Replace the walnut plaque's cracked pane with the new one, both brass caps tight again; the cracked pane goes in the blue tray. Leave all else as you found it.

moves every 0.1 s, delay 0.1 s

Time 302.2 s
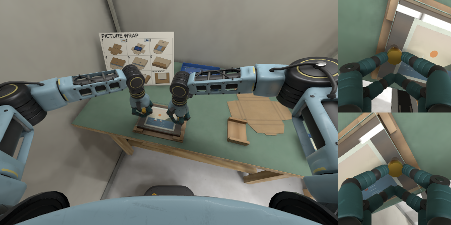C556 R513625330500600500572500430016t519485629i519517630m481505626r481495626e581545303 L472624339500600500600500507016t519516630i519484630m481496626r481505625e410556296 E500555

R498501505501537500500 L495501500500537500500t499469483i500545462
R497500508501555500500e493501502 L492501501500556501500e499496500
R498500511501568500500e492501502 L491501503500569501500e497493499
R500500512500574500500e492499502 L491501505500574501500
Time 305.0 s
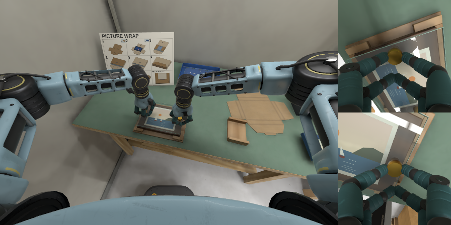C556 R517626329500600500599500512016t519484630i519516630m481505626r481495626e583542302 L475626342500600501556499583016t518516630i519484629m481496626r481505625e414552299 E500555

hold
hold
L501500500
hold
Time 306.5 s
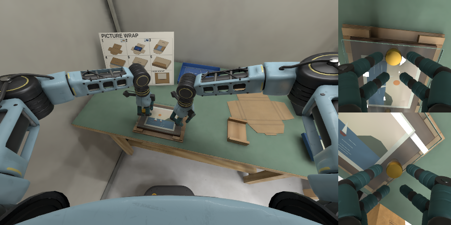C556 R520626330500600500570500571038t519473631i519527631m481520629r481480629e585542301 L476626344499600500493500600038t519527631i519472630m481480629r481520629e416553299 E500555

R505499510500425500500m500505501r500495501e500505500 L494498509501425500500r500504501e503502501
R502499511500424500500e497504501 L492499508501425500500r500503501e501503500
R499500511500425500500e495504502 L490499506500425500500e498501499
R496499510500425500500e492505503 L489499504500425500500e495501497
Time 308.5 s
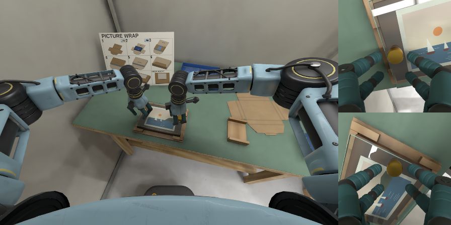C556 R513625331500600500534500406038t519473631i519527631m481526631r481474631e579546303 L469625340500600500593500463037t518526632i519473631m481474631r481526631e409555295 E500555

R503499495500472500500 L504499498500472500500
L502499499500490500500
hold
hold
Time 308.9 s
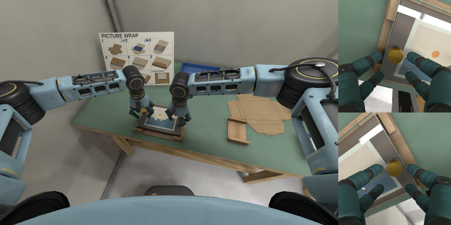C556 R514625330500600500572500431038t519473631i519527631m481526631r481474631e581545303 L471625339500600500600500507037t518526632i519473631m481474631r481526631e410555296 E500555

hold
R500500500500502500500t500512500i500488500m500489501r500511501 L500499499500501500500t500487499i500512500m500511500r500488500
R500500500500504500500 L500499499500503500500
R499500501500510500500t500512500i500488500m500488500r500511500 L498499499500510499500t500489500i500512500m500511500r500488500
R499499502500519501500t500509497i500486495m500487495r500513495 L497500499500519500500t500493497i500511496m500511496r500489496
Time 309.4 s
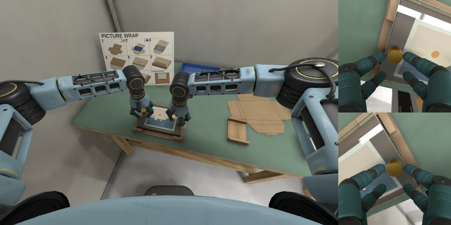C556 R513625330500600500571500430022t519481631i519520631m481520631r481480631e581546303 L471625339500600500600500506022t518518631i519480631m481481631r481519631e410555296 E500555

R497499504500537500500t500520490i500469483m500472484r500528484 L494500500500538500500t500481491i500529485m500526486r500474486
R497500507500555500500t500529482i500457469m500463472r500538472e492500502 L491500501500556500500t500471482i500542470m500537473r500463472
R497500509500568500500t500527485i500460473m500472480r500528480 L490499504500568500500t500471482i500541470r500469476
R499499511501574500500t500529483i500457469m500472479r500529479 L490499506500573500500t500467480i500545465m500532475r500469474e499495500
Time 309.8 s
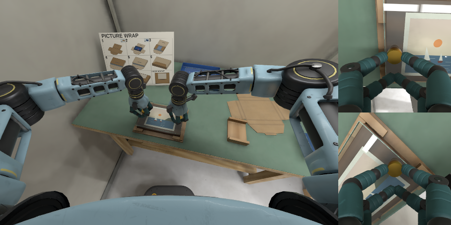C556 R513625331500600499541499409016t519484630i519517631m481505626r481495626e580546303 L470625339500600500595500470017t518516630i519483631m481495626r481505626e409555295 E500555

R501499511501575500500t500531482i500454465m500469476r500531476 L492499508500575500500r500469475e501496501
R504499511500575500500t499532481i500453463m500468474r500532474 L494499510500575500500r500468474e504495503
R506499510500575500500 L496499511500575499500e504496503
R508499508500575500500i500454464 L499499512500575499500
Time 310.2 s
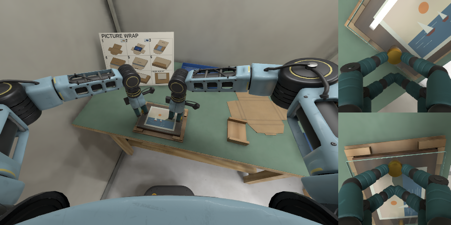C556 R513625335500600500458500409016t519485630i519517631m481505626r481495626e578546303 L467625342500600500540500408016t518516630i519484631m481495626r481505626e408554295 E500555

R510499506501575500500t500531482i500454465m500469475r500531475e504497499 L502499511500575500500
R511499505500575500500e505497499 L504499511501575500500
R512499502500576500500e505496499 L507499510501576500500
R512499500500576500500e507496498 L509499508500576500500
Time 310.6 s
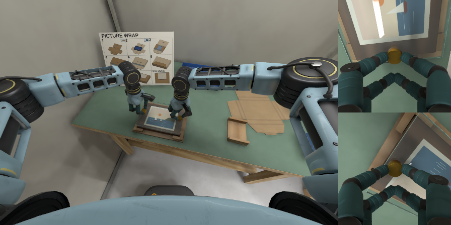C556 R516625338500600500404500474016t518485630i519517631m481505626r481495626e580545303 L467625346500600500455500411016t518516630i519484631m481495626r481505626e411553297 E500555

R512499497500576499500t500530482i500455466m500470476r500530476 L511499506500576500500
R511499495500575500500 L512499504500575500500
R509499493500575500500e509497497 L512499501500575500500
R508499491500575500500e506495498 L512499498500575500500
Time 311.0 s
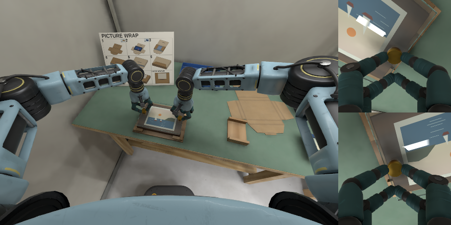C556 R520625337500600500418500558016t518485630i519517631m481505626r481495626e583544302 L470625349500600500403500478016t518516630i519484631m481495626r481505626e414553299 E500555

R506499490500576500500t500531482i500454465m500469475r500531475e505494498 L512499495500575500500
R503499489500576500500e505496498 L511499493500575500500
R501499488500576500500e502496499 L509499491500575500500
R499499489500576500500 L507499489500576500500
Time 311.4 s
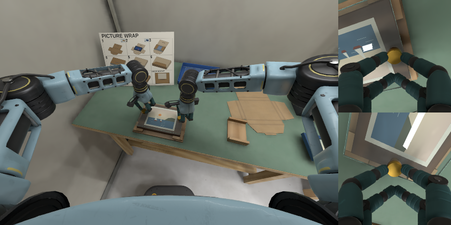C556 R521625333500600500492500600016t518484630i519516631m481505626r481495626e585543301 L474625348500600500420500560016t518516630i519484631m481495626r481505626e416553300 E500555

R496499489500576500500 L505499488500575500500e499496500
R494499491500575500500 L502499487500575500500
R492499492500575500500e494499502 L500499487500575500500
R491499494500572500500e491500503 L497499488500572500500
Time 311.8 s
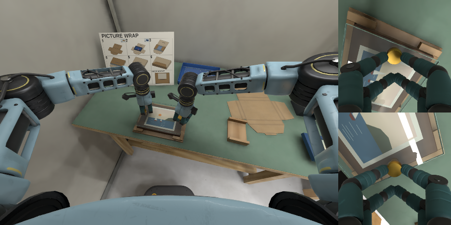C556 R520625330500600500571500570016t518484630i519516631m481505626r481495626e585542301 L476625344500600500495500600016t518515630i519484631m481495626r481505626e416552299 E500555

R494499496500552500500e493497502 L497499491500551500500
R497499498e497500501 L498499495500528500500
R500499499500510501500e500500500
hold
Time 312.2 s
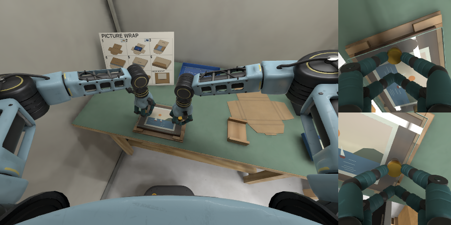C556 R517625328500600500599500513016t518484630i519516631m481505626r481495626e583541302 L475625341500600500557500582016t518516630i519484631m481495626r481505626e414552298 E500555

Ri499455464
hold
R501499499
Ri499455464
Ri499455464
Ri499455464
Rt501520491i499469483m500479487r500521487 Lt500479490i500531482m500521486r500479486
R501499499500498500500t500504499i500494498m500496498r500504498 L500499499500498500500t500496499i500506498m500504498r500496498
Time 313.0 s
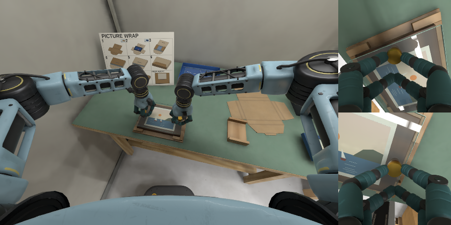C556 R517626329500600500599500510016t518484630i519516631m481505626r481495626e583541302 L475626341500600500559500581016t518516630i519484631m481495626r481505626e414552298 E500555

R502499499500495500500t500498500i500502500m500502500r500498500 L501499499500495500500t500502500i500498500m500498500r500502500
R503500499500488500500t500497500i500504500m500503500r500496500 L501499500500488500500t500504500i500496500m500496500r500503500
R504500500500476500500t500493500i500508500m500510501r500490501 L502499502500476500500t500508500i500493500m500489501r500511501
R507500501500456500500t500490500i500510500m500515503r500486503 L502499506500457500500t500510500i500491500m500486503r500515503
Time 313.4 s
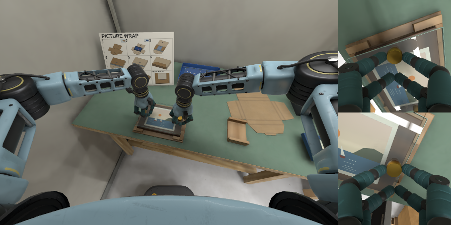C556 R518626329500600500598500518022t518480631i519519631m481508627r481492627e583541302 L475625341500600500552500586023t518519630i519480631m481492627r481508627e414552298 E500555

R509499503500440500500t500492500i500507500m500515504r500485504e505501498 L502499509500440500500t500507501i500494501m500485504r500515504e509503504
R510499506501429500500t500497500m500512503r500488503e505501498 L501499510500430501500t500503501i500497500m500489503r500511503e508502503
R508498508501426500500e503501499 L499499510500426501500m500493502r500507502e507500503
R506499510500425500500m500504501r500496501e501503500 L497499510500425500500m500496501e506501503
